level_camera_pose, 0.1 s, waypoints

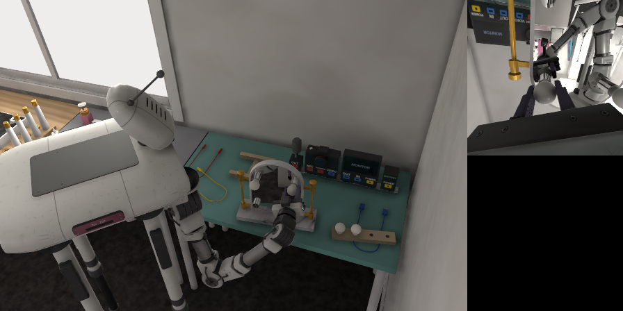R 137 1180 1141, 25 -1 97, -92 32 24, 38. Base. Camera 1415, -5 66 75, 100 8 0
R534795535525499597408532524038 B500500500

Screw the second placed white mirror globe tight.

R534795535525499597408532524050
